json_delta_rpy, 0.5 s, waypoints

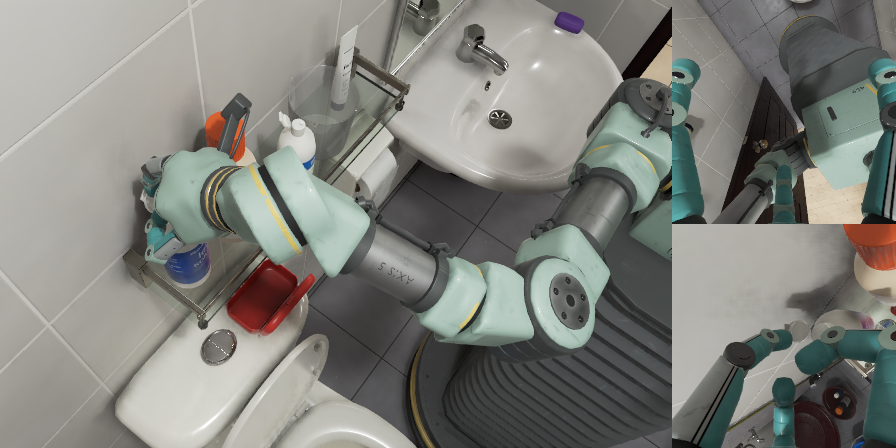R 522 -606 1340, -1 -72 -70, 0 70 -72, 9, tips 0 0 146, 16 9 109, -17 10 108. L 307 87 1505, 0 0 -100, 0 -100 0, 142, tips 0 82 147, 71 -41 147, -71 -41 147. Camera 726 -290 1955, -42 -20 -88, -59 80 10

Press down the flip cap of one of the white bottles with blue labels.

{"right": {"position": {"x": 11.9, "y": -33.1, "z": -27.8}, "rotation": {"roll": -0.1, "pitch": -0.2, "yaw": 0.0}, "thumb": {"thumb_x": 0.0, "thumb_y": -0.3, "thumb_z": 0.2}, "index": {"index_x": -0.2, "index_y": 0.2, "index_z": 0.2}, "middle": {"middle_x": -0.1, "middle_y": 0.2, "middle_z": 0.3}}, "left": {"position": {"x": 0.1, "y": -0.6, "z": 0.1}}}
